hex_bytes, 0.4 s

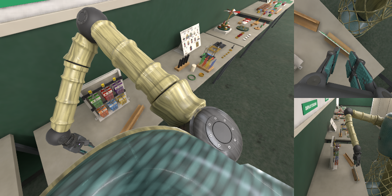R -360 717 145, 14 99 -5, -35 1 -94, 30. Base. Head -43 54. Camera 938, 0 80 59, 100 0 0

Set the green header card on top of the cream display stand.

7AE8B19B78C47401ACBC5800800800800800
